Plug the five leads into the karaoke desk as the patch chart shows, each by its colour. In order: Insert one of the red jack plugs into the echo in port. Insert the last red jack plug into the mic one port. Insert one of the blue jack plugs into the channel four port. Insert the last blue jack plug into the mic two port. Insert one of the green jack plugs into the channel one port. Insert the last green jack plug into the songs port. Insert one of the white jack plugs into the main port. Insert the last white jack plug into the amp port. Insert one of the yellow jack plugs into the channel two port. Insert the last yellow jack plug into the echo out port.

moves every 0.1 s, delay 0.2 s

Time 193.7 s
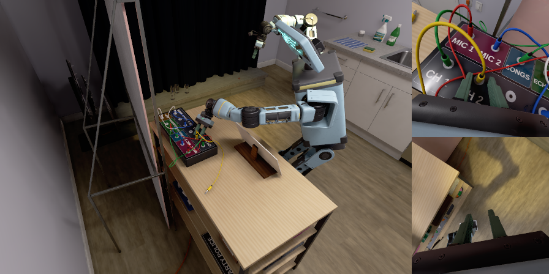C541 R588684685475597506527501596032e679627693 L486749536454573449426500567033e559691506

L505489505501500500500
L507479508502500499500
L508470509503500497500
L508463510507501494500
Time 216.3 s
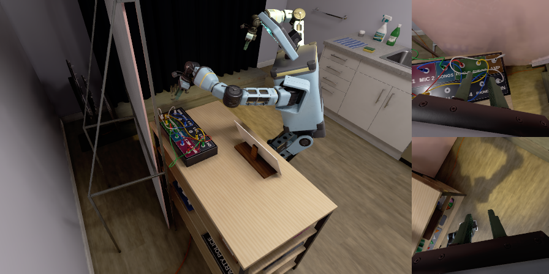C541 R578685725476597508534501594032e669627727 L454702578451587492483500599033e536675531

hold
hold
hold
hold
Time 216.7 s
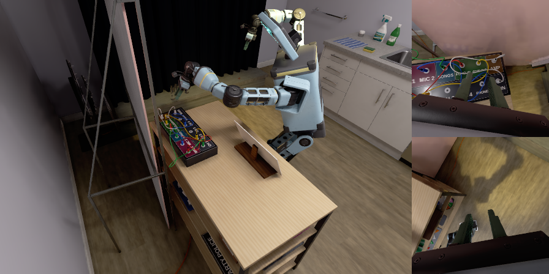C541 R578685725476597508534501594032e669627727 L454702578450587492483500599033e536675531

hold
hold
hold
hold
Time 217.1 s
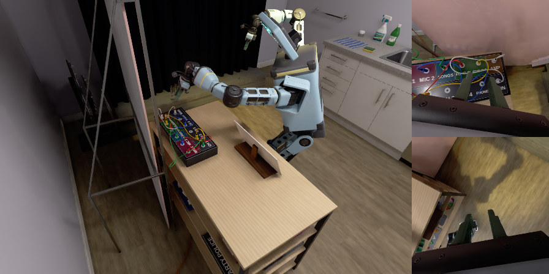C541 R578685725476597508534501594032e669627727 L454702578450587492483500599033e536675531

done
